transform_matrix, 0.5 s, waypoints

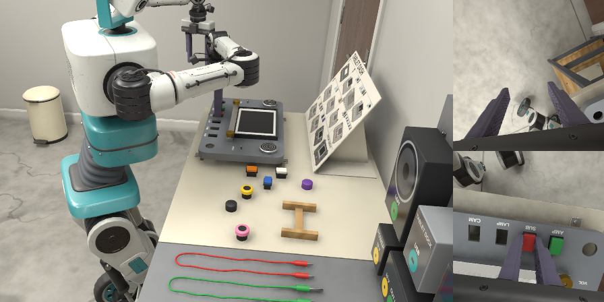R 412 115 65, 0 1 -100, 50 87 1, 20. L 460 439 145, 0 0 -100, 65 -76 0, 70. Base. Camera -120 -1121 720, 36 78 -52, 91 -41 2
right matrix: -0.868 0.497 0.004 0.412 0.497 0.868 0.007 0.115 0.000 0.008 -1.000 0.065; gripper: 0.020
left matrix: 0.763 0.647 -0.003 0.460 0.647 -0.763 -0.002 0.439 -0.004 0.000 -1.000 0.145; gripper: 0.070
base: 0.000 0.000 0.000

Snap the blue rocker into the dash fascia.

right matrix: -0.865 0.501 0.003 0.412 0.501 0.865 0.001 0.114 -0.002 0.003 -1.000 0.073; gripper: 0.035
left matrix: 0.763 0.647 -0.003 0.460 0.647 -0.763 -0.002 0.439 -0.004 -0.001 -1.000 0.145
